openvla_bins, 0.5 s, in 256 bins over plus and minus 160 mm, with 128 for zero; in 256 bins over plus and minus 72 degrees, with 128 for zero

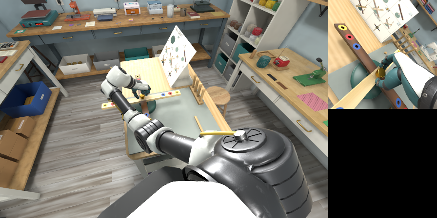R -130 -82 777, -1 62 78, 79 -47 38, 38, tips 16 21 124, 24 73 125, 7 73 125, -10 41 60, -22 40 54. Base. Head -37 52. Camera 668, 0 -62 -79

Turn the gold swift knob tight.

129 128 127 128 62 45 95 128 129 129 128 127 129 128 128 128 128 128 130 127 128 129 128 128 128 128 128
